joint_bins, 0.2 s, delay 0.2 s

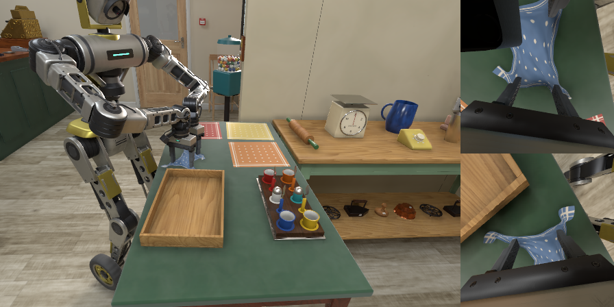R joints 63 10 -97 93 63 -81 -8, 345 28 23, -1 0 -100, -100 -9 1, 77. L joints 33 41 -66 118 47 -93 -33, 315 144 23, 0 0 -100, -98 18 0, 63. Torso joints 428. Base. Camera 909 -700 543, -38 80 -46, 89 45 4

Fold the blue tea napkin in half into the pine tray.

127 128 127 126 127 130 127 178 127 128 127 126 127 130 127 147 128 128 128 128
